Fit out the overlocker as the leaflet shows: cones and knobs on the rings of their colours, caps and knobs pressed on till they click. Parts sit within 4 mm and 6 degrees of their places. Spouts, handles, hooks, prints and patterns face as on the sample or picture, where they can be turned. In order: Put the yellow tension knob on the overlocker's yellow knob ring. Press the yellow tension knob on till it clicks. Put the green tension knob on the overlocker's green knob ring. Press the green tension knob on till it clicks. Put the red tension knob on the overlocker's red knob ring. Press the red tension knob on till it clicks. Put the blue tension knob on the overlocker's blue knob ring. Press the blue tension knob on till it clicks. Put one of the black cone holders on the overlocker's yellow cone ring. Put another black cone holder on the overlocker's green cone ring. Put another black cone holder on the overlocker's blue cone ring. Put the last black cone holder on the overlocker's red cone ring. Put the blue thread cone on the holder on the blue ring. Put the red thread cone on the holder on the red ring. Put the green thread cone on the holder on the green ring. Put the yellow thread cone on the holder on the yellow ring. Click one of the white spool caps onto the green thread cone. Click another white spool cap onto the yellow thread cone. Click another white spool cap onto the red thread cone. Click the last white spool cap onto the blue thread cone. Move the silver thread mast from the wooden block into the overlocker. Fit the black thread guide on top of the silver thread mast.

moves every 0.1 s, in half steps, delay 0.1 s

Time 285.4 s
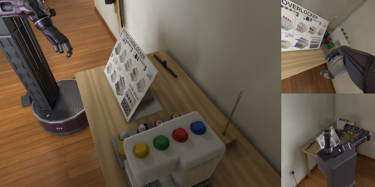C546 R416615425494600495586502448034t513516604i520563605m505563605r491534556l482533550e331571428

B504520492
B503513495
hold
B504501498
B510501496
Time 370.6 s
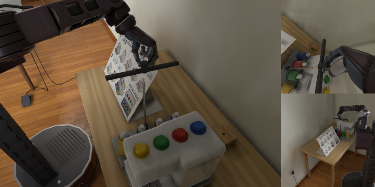C546 R500596374499594466600500498013t512525604i521550605m505551605r491536547l482535543e427548342

R498534500498502500500e501484512
R498514502e498486510
Re498492506
R498500502
Rt503520493
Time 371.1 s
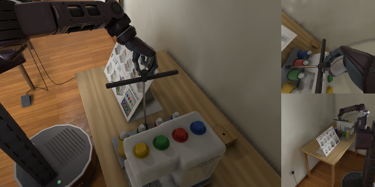C546 R499602373499594465600500497013t512525604i521550605m505551605r491536547l482535543e427545344

hold
hold
hold
hold
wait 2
R498502502506498496500
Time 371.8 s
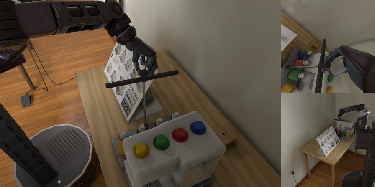C546 R499602373499594466600500497013t512525604i521550606m505551605r491536547l482535543e427545345

R496504500514498493500
R492508500516498493500
R492512500512498493500
R496516502506498496500
R498518502
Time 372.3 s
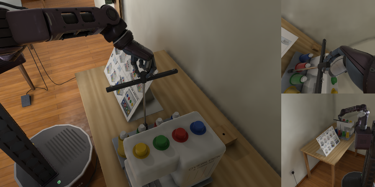C546 R499604373504597475600495498013t512525604i521550606m505551605r491536547l482535543e424547341

hold
R498504502
hold
hold
R502510502
R506520500
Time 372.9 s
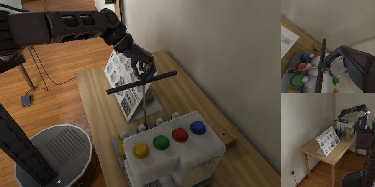C546 R499606373505597475600495499013t512525604i521550605m505551605r491536547l482535543e424547340

R506528500
R504532500t505520493
R502532502
R500530502
R500524502
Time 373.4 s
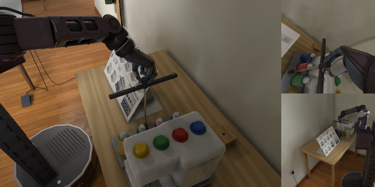C546 R500610373505597475600495499013t512525604i521550605m505551605r491536547l482535543e426549340

hold
hold
hold
hold
R500506502506500504500
R500500500510500504500
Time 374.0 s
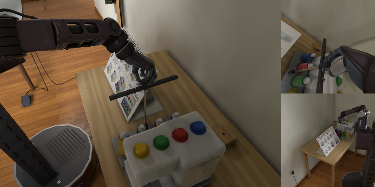C546 R500612373505597475600495499013t512525604i521550605m505551605r491536547l482535543e426550340

R500498500508500502500
R500498500504500502500
hold
hold
hold
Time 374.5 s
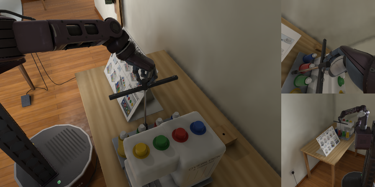C546 R500612373503598481600497499013t513524604i521550605m505551605r491536547l482535543e425550339

Rt502511497i498494498m500496498
Rt499500500i500499500m500499500
Rt500498500i500502500m500502500
Rt500496500i500504500m500504500
Rt500491500i501513500m500511500r500500501l500500501
Rt500480500i499524499m500523500r500497503l501498502
Rt500485500i499519499m500518500r500499504l500498504
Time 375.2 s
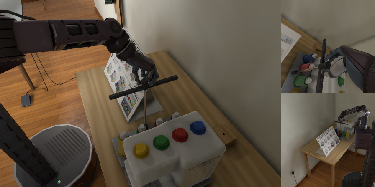C546 R500612373503598481600497498029t513517605i521559606m505559605r491536548l482535543e425550339

Ri499510500r500499503l500499503
Rt500498500i499502500r500500502l500500502
Rr500501503l500501503
R498488502r500500503
R498468502l501500501
R498444502l501500501
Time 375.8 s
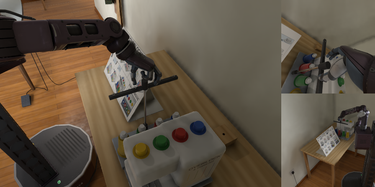C546 R500611373503598481600497499057t513505605i520574605m505574605r491535553l481534549e425550339

R498424502r500500501
R498412502l500500501
R498408502r500500501
R500418502l500499501
R500440502
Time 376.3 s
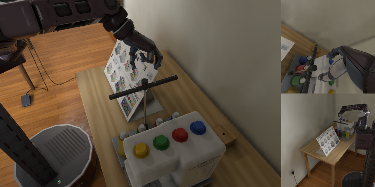C546 R500592373503598481600497498057t513505605i520574605m505574605r491534555l482533550e421544341

R500462502
R500480502
hold
R498498502
hold
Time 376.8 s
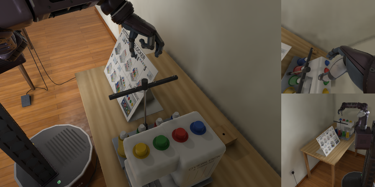C546 R500583373503598481600497498057t513505605i520574605m505574605r491534555l482533550e420541342

hold
hold
hold
hold
hold
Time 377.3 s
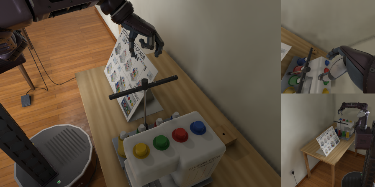C546 R500583373503598480600497498057t513505605i520574605m505574605r491534555l482533550e420541342

hold
hold
hold
hold
hold
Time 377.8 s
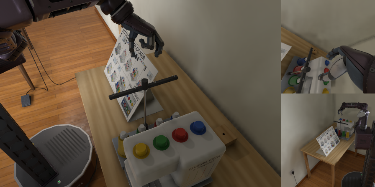C546 R500583373503598480600497498057t513505605i520574605m505574605r491534555l482533550e420541342

done
